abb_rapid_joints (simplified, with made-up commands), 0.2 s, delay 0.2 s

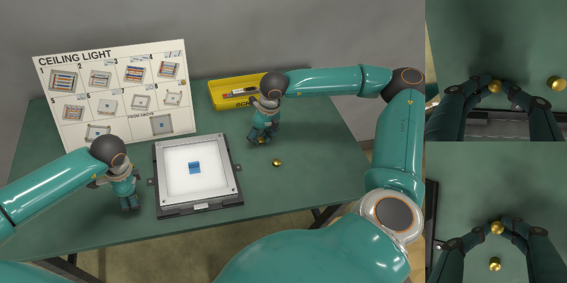R joints 125 79 -87 115 -79 83 -35, 481 -212 18, -1 -1 -100, 13 -99 1, 15, tips 0 -16 145, 12 16 147, -12 15 146. L joints 131 83 -94 123 -78 78 53, 452 217 19, 1 0 -100, 98 -21 1, 15, tips 0 17 145, 12 -16 147, -12 -15 146. Torso joints 311. Base. Camera 65 158 738, 53 -25 -81, -41 -91 1
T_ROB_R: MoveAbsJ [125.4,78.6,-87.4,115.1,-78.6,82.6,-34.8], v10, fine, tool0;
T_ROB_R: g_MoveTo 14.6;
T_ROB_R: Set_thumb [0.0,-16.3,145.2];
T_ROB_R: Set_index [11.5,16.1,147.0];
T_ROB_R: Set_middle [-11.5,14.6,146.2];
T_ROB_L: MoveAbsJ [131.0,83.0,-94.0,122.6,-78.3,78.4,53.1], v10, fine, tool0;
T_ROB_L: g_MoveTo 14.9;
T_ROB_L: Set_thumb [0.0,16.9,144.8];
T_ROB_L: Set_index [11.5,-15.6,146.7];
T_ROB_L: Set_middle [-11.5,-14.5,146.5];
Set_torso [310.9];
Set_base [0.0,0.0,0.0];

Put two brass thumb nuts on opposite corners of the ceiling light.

T_ROB_R: MoveAbsJ [126.3,78.9,-85.9,114.9,-77.4,84.5,-44.5], v80, fine, tool0;
T_ROB_R: g_MoveTo 0.0;
T_ROB_R: Set_thumb [0.0,0.0,138.2];
T_ROB_R: Set_index [11.5,2.7,141.8];
T_ROB_R: Set_middle [-11.5,3.4,142.0];
T_ROB_L: MoveAbsJ [132.8,83.3,-94.2,122.4,-76.9,79.4,57.5], v60, fine, tool0;
T_ROB_L: g_MoveTo 0.5;
T_ROB_L: Set_thumb [0.0,1.9,138.8];
T_ROB_L: Set_index [11.5,-3.1,142.0];
T_ROB_L: Set_middle [-11.5,-3.0,141.9];
